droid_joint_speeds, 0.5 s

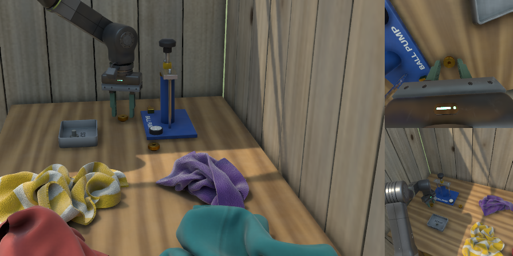R joints -29 51 74 0 55 135, 591 226 26, 0 0 -100, -96 26 0, 42. Torso joints 411. Base. Camera 550 -1298 575, 15 92 -37, 99 -16 2

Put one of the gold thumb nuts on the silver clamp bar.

[0.00, 0.03, 0.00, 0.00, -0.03, 0.00, 0.79, 0.000, 0.000, 0.000, 0.000]
